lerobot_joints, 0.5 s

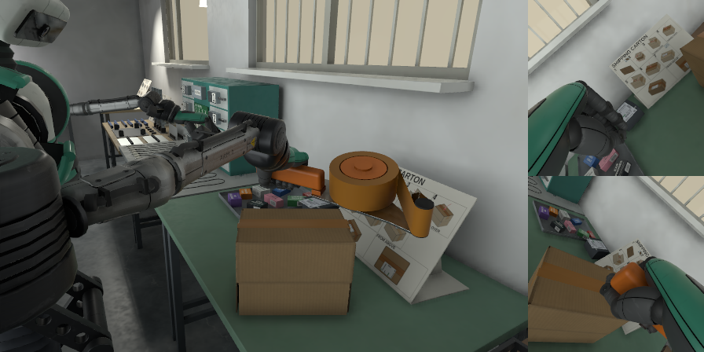R joints 116 88 -111 126 98 -36 -8, 449 -219 327, 23 22 -95, 71 63 32, 0, tips 40 70 99, 20 36 77, 6 34 77, -7 30 76, -18 28 75. L joints -6 78 10 125 71 -36 13, 489 267 315, 37 -19 -91, -82 38 -42, 0, tips 15 -41 124, 21 -51 126, 4 -49 125, -12 -51 122, -28 -90 109. Torso joints 327. Base. Camera 121 -764 574, 45 83 -31, 88 -47 1
{"right_j1.pos": 115.5, "right_j2.pos": 88.2, "right_j3.pos": -111.1, "right_j4.pos": 125.7, "right_j5.pos": 98.4, "right_j6.pos": -35.7, "right_j7.pos": -8.0, "right_grip.pos": 0, "right_thumb_x.pos": 40.4, "right_thumb_y.pos": 69.8, "right_thumb_z.pos": 99.5, "right_index_x.pos": 19.7, "right_index_y.pos": 35.7, "right_index_z.pos": 77.4, "right_middle_x.pos": 6.0, "right_middle_y.pos": 34.4, "right_middle_z.pos": 76.8, "right_ring_x.pos": -7.5, "right_ring_y.pos": 30.0, "right_ring_z.pos": 76.0, "right_little_x.pos": -18.0, "right_little_y.pos": 28.4, "right_little_z.pos": 74.7, "left_j1.pos": -5.8, "left_j2.pos": 78.4, "left_j3.pos": 9.7, "left_j4.pos": 124.8, "left_j5.pos": 70.6, "left_j6.pos": -36.1, "left_j7.pos": 12.5, "left_grip.pos": 0, "left_thumb_x.pos": 15.0, "left_thumb_y.pos": -41.1, "left_thumb_z.pos": 123.8, "left_index_x.pos": 21.3, "left_index_y.pos": -51.0, "left_index_z.pos": 125.7, "left_middle_x.pos": 3.6, "left_middle_y.pos": -49.2, "left_middle_z.pos": 124.8, "left_ring_x.pos": -12.1, "left_ring_y.pos": -51.0, "left_ring_z.pos": 121.7, "left_little_x.pos": -27.8, "left_little_y.pos": -90.2, "left_little_z.pos": 108.9, "t1.pos": 326.7, "forward.pos": 0.0, "left.pos": 0.0, "turn_left.pos": 0.0}

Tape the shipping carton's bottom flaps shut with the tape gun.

{"right_j1.pos": 115.8, "right_j2.pos": 88.3, "right_j3.pos": -110.9, "right_j4.pos": 126.2, "right_j5.pos": 97.0, "right_j6.pos": -36.2, "right_j7.pos": -7.3, "right_grip.pos": 0, "right_thumb_x.pos": 37.0, "right_thumb_y.pos": 87.9, "right_thumb_z.pos": 82.0, "right_index_x.pos": 19.6, "right_index_y.pos": 34.3, "right_index_z.pos": 70.9, "right_middle_x.pos": 5.8, "right_middle_y.pos": 34.7, "right_middle_z.pos": 70.3, "right_ring_x.pos": -7.5, "right_ring_y.pos": 30.5, "right_ring_z.pos": 70.7, "right_little_x.pos": -16.0, "right_little_y.pos": 27.8, "right_little_z.pos": 68.9, "left_j1.pos": -6.1, "left_j2.pos": 78.2, "left_j3.pos": 10.0, "left_j4.pos": 124.9, "left_j5.pos": 70.6, "left_j6.pos": -36.2, "left_j7.pos": 12.4, "left_grip.pos": 0, "left_thumb_x.pos": 15.0, "left_thumb_y.pos": -44.1, "left_thumb_z.pos": 122.8, "left_index_x.pos": 20.9, "left_index_y.pos": -47.6, "left_index_z.pos": 124.5, "left_middle_x.pos": 3.7, "left_middle_y.pos": -48.7, "left_middle_z.pos": 124.6, "left_ring_x.pos": -12.1, "left_ring_y.pos": -50.9, "left_ring_z.pos": 121.7, "left_little_x.pos": -27.5, "left_little_y.pos": -90.4, "left_little_z.pos": 109.0, "t1.pos": 326.8, "forward.pos": 16.4, "left.pos": 133.4, "turn_left.pos": 0.0}
